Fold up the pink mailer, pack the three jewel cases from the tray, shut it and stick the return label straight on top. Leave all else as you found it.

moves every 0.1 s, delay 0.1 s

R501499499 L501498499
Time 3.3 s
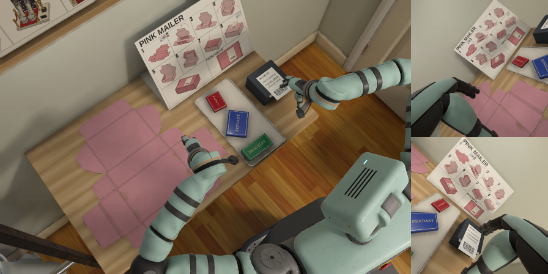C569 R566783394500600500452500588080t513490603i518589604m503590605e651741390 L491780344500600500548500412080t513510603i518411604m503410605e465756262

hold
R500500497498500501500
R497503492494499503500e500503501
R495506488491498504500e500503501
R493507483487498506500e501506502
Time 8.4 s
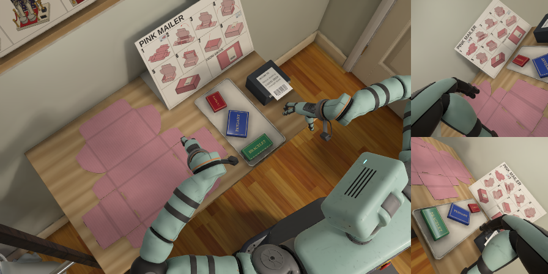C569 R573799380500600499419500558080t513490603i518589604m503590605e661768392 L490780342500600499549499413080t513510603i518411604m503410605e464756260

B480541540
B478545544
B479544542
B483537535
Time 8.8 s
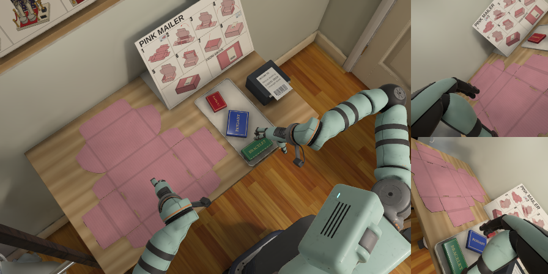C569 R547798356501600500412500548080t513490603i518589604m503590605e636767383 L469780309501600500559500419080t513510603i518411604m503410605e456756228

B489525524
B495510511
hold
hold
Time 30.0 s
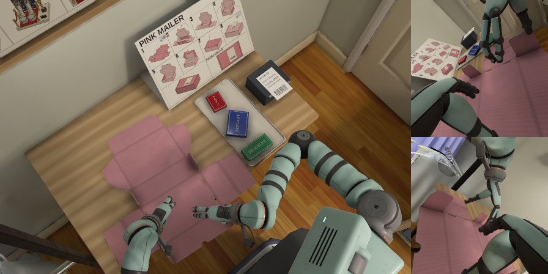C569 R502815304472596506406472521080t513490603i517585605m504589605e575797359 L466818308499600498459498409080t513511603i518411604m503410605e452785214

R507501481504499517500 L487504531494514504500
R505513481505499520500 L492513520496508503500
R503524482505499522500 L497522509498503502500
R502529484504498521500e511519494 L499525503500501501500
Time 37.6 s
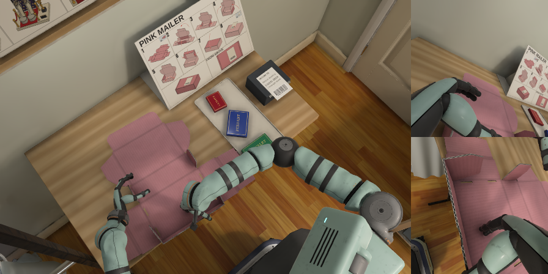C569 R492831311545587478423550540080t514493603i517588605m504589605e557781347 L444813332571524566570471435072t513503605i518419605m504418605e456803219

L494517498497498495500
Rm500506499
hold
Rm500507499
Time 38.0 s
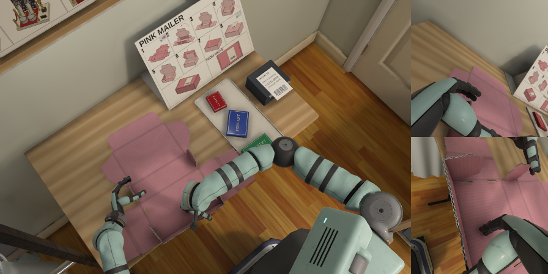C569 R492831311545587478423550540080t513494603i517588605m503589605e557781347 L441821332572519567568461438072t513503605i518419605m504418605e458806221

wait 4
Rm500507500
hold
L500502502498500499500
L500510506495500497500
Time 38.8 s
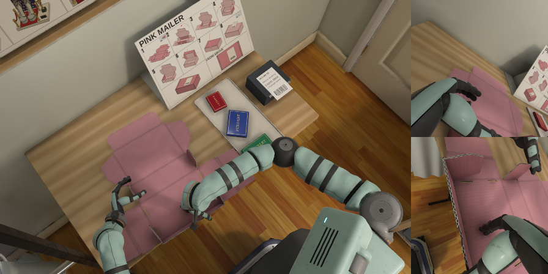C569 R493831311545586477423550540080t513494603i517588605m503589605e557781347 L441820332571520567569462438072t513503605i518419605m504418605e458806221

R503506500 L501513506493499496500
Rm500507501 L505508499
L507499492499500500500
Rm499508500 L507491489502500501500
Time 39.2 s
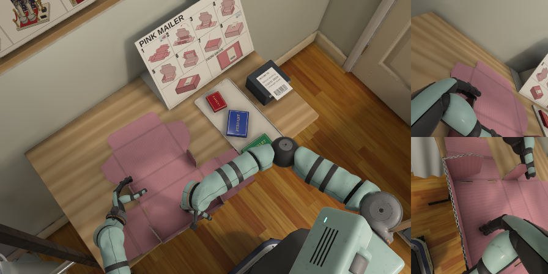C569 R492831311545586477423550539080t513494603i517588605m504589605e557781347 L442825333572521566567454442072t513503605i518419605m504418605e457805223

L509487488505500503500
Rm499509499 L512486484509501506500
L515488479512501508500m499504500
Rt499501501 L516491476512500507500m499506500
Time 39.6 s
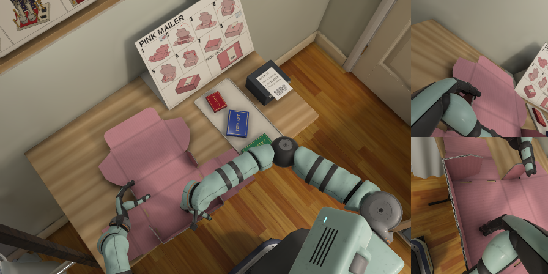C569 R492831311545586477423550539080t513494603i517588605m504588606e557781347 L445820327571520568569463438074t513503605i518419605m504414605e458805214

Rm498511498 L517495475511500506500m498508501
Rm498512498 L517501475509500505500m497509501
Rm498514498 L517506475507500504500m497510501
Rt501504501m497514497 L517512476504500502500m496511501
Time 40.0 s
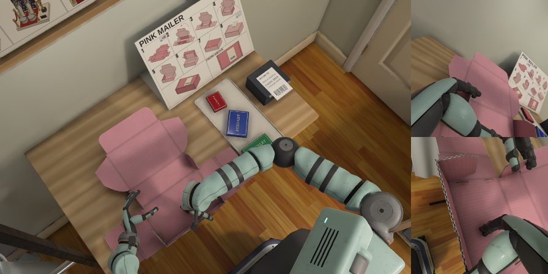C569 R493831311545586477423551539080t512491603i517588605m505586606e557781347 L452817317569516571573482434074t513503605i518419605m508413604e464812202

Rm497515497 L514515480502500500500m493512501
Rt501503500 L507513489
Rm497514497 Lm490510501
Rm497513497 Lm489507501
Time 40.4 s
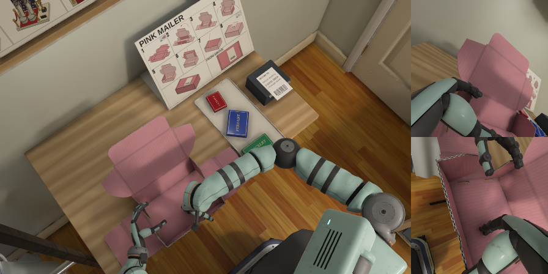C569 R493831311545586477423551539080t513493603i517588605m504589606e557782347 L458819309568515572573492433069t513503605i519422606m511420605e471817194

Rm497513497 Lm489504500
Rm496513497 Lm488502500
Rt499502501 Lm488499500
Rm496514497 L497509502m488496500
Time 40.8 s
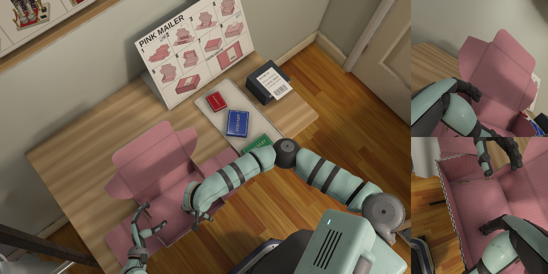C569 R493831311545586477423551539080t514493603i517588605m504589605e557782347 L458819308568514572573492433066t513503605i519421606m509427605e472817194

Lm488494500
Lm487492500
Rm496513496 Lm486490499
Lm485489499
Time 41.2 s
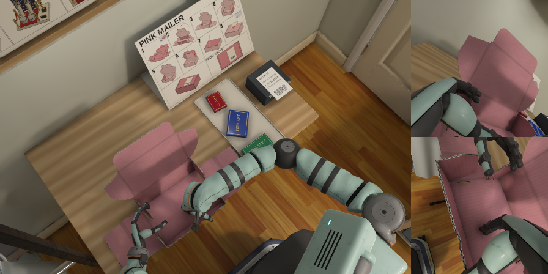C569 R494831310545586477423551539080t513492603i517588605m504590605e557782347 L458819308568514572573492433067t513503605i518419605m507427606e472817194

Lm485489498
Lm484489497
Lm483490497
Rm496512498 Lm482491497
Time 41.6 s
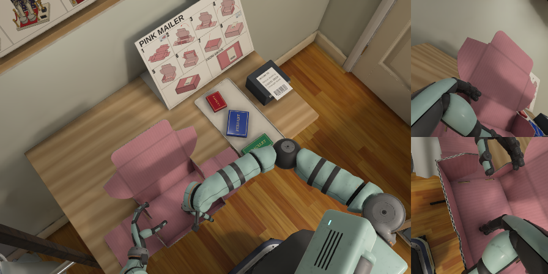C569 R494831310545586477423551539080t513492603i517588605m503590604e557782347 L458818308568514572573492433071t513503605i518419605m507421605e472817194

hold
Lm481494497
Rm496512498 Lm480496498
hold
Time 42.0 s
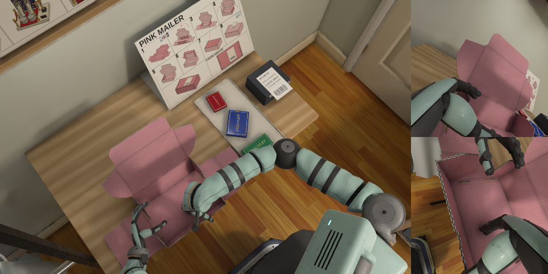C569 R494831310545586477423551539080t513492603i517588605m503590605e557782347 L458818308568515572574493433073t513503605i518419605m508415604e472818194

Rm496512498 Lm480499499
Lm480501499
Lm480502499
Rt498502500 Lm480502499
